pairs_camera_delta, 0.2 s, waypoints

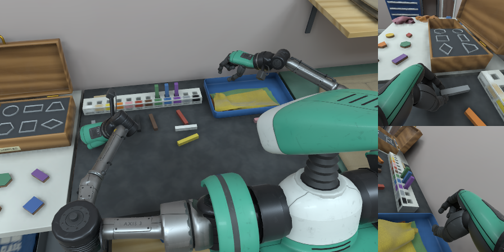R 140 -197 1156, -42 44 79, -77 -64 -5, 17, tips 15 24 124, 15 69 126, 6 43 74, -10 40 66, -21 39 59. L -328 25 1039, -20 12 97, 95 -22 22, 3, tips 15 -34 125, 16 -59 126, 7 -44 69, -9 -41 61, -21 -40 55. Base. Camera 1593, 1 -70 -72

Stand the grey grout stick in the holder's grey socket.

R: position x=+0 y=+0 z=+0 thumb thumb_x=+1 thumb_y=+1 thumb_z=-1 index index_x=+0 index_y=+0 index_z=+0 middle middle_x=+0 middle_y=+0 middle_z=+0 ring ring_x=+1 ring_y=+0 ring_z=+0 little little_x=+0 little_y=+0 little_z=+0 | L: position x=+0 y=-7 z=-7 rotation rx=+0.0 ry=+0.4 rz=+0.4 grip=-3 thumb thumb_x=+0 thumb_y=-5 thumb_z=-1 index index_x=+1 index_y=+5 index_z=-1 middle middle_x=+0 middle_y=+0 middle_z=+0 ring ring_x=+0 ring_y=+0 ring_z=+0 little little_x=+0 little_y=+0 little_z=+0 | base forward=+0 left=+0 turn_left=+0.0
